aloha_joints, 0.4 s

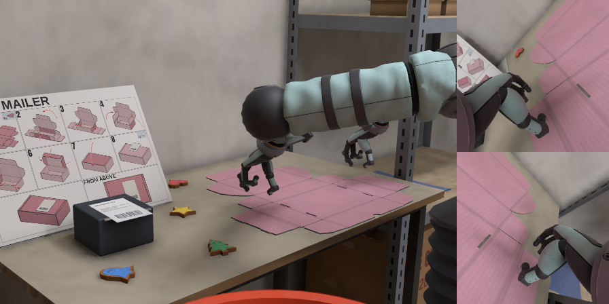R joints 70 57 -75 99 70 -79 100, 555 -205 43, -11 2 -99, 98 -17 -11, 26, tips 13 12 94, 13 66 95, 5 37 61. L joints 70 51 -72 97 70 -83 100, 561 170 47, -11 -1 -99, -98 -14 11, 34, tips 13 -7 94, 13 -71 93, 5 -37 62. Torso joints 237. Base. Camera -338 1104 471, 71 -66 -25, -68 -73 1
[1.229, 0.894, -1.262, 1.686, 1.221, -1.445, 1.746, 0.43, 0.013, -0.007, 0.094, 0.013, -0.071, 0.093, 0.005, -0.037, 0.062, 1.223, 0.988, -1.303, 1.723, 1.215, -1.373, 1.740, 0.32, 0.013, 0.012, 0.094, 0.013, 0.066, 0.095, 0.005, 0.037, 0.061, 0.237, 0.000, 0.000, 0.000]

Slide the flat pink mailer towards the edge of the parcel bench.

[1.214, 0.883, -1.262, 1.655, 1.193, -1.413, 1.725, 0.28, 0.013, -0.018, 0.091, 0.013, -0.062, 0.091, 0.005, -0.037, 0.061, 1.214, 0.983, -1.300, 1.686, 1.199, -1.341, 1.707, 0.27, 0.013, 0.018, 0.091, 0.014, 0.061, 0.091, 0.006, 0.037, 0.063, 0.237, 0.000, 0.000, 0.000]
